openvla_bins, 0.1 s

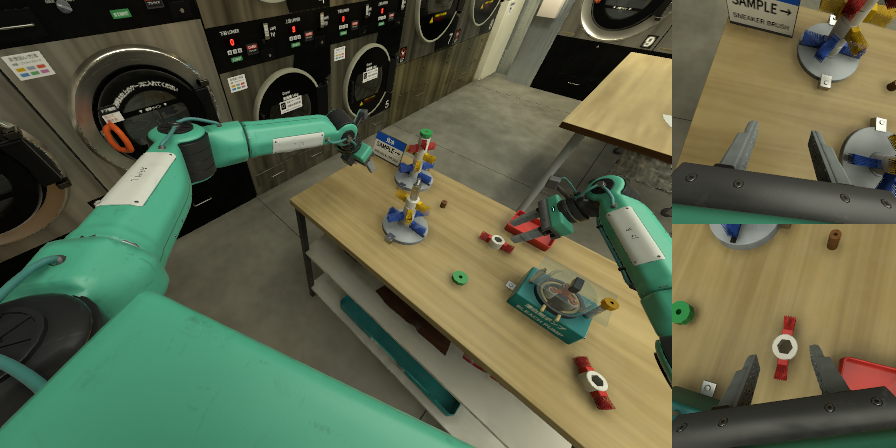R 523 19 738, -49 40 77, 39 -69 61, 58. L 92 -199 852, 39 26 88, 72 52 -47, 58. Base. Camera 650, 0 -66 -75

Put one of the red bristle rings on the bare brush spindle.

127 131 131 128 127 127 134 128 128 128 128 128 128 134 128 128 128
